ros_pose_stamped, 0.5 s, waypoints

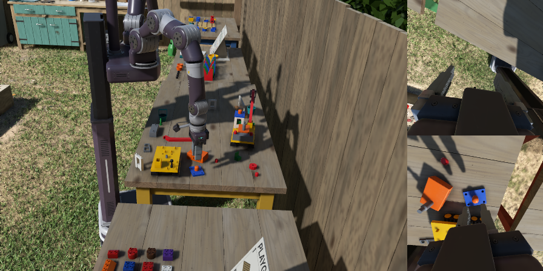R 234 -506 887, 1 0 -100, 4 -100 0, 27. L 208 514 1071, 0 0 -100, 0 -100 0, 94. Base. Camera -118 -1798 1677, 25 85 -46, 96 -26 4
right_pose: {position: {x: 0.2339, y: -0.5062, z: 0.8871}, orientation: {x: -1.000, y: -0.020, z: -0.003, w: 0.000}}
right_gripper: {position: 0.0270}
left_pose: {position: {x: 0.2083, y: 0.5142, z: 1.0706}, orientation: {x: 1.000, y: 0.000, z: -0.001, w: 0.000}}
left_gripper: {position: 0.0940}
base: {forward: 0.0000, left: 0.0000, turn_left: 0.000}

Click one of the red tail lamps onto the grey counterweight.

right_pose: {position: {x: 0.2345, y: -0.5068, z: 0.8911}, orientation: {x: -1.000, y: -0.020, z: 0.003, w: 0.002}}
left_pose: {position: {x: 0.2085, y: 0.5137, z: 1.0709}, orientation: {x: 1.000, y: 0.000, z: 0.000, w: 0.000}}
base: {forward: 0.0001, left: 0.0000, turn_left: 0.000}
